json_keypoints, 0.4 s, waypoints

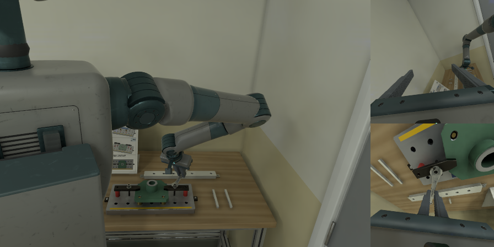R 409 -549 92, 34 -40 -85, 77 64 0, 12. L 596 50 616, 4 -100 -7, -94 -1 -35, 128. Base. Camera -497 -54 805, 80 -44 -41, -46 -89 6
{"right": {"points": [367.9, -500.3, 194.0, 396.3, -559.1, 92.0, 421.3, -538.4, 92.2]}, "left": {"points": [590.9, 169.2, 624.3, 526.6, 48.5, 590.0, 665.3, 50.7, 641.5]}, "base": [0.0, 0.0, 0.000]}

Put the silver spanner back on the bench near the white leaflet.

{"right": {"points": [382.7, -504.3, 216.2, 419.9, -557.7, 114.9, 434.5, -543.8, 115.0]}, "left": {"points": [591.8, 168.7, 624.0, 527.5, 48.0, 589.7, 666.2, 50.2, 641.3]}, "base": [-0.1, -0.1, 0.000]}
